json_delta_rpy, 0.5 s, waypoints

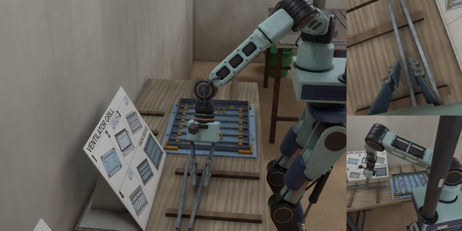R 419 500 42, 2 35 -94, 100 -7 0, 23. Base. Camera 334 1696 860, 12 -89 -45, -99 -13 -2

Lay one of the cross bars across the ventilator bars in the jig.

{"arm": {"position": {"x": 0.8, "y": 5.0, "z": -12.1}, "rotation": {"roll": 0.3, "pitch": -0.2, "yaw": -0.1}}, "base": {"forward": 0.1, "left": -0.1, "turn_left": 0.0}}
